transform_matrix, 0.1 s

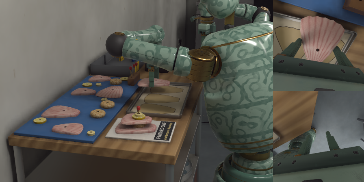R 450 -301 147, 0 0 -100, 20 -98 0, 44. L 462 97 54, 0 1 -100, 48 -88 -1, 97. Base. Camera -657 1432 601, 64 -70 -32, -74 -67 -1
right matrix: 0.980 0.198 0.000 0.450 0.198 -0.980 0.000 -0.301 0.000 0.000 -1.000 0.147; gripper: 0.044
left matrix: 0.879 0.476 -0.001 0.462 0.476 -0.879 0.010 0.097 0.004 -0.009 -1.000 0.054; gripper: 0.097
base: 0.000 0.000 0.000

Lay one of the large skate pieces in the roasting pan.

right matrix: 0.980 0.198 0.000 0.450 0.198 -0.980 0.001 -0.301 0.000 -0.001 -1.000 0.147
left matrix: 0.875 0.485 -0.002 0.443 0.485 -0.875 0.009 0.053 0.002 -0.009 -1.000 0.055; gripper: 0.094
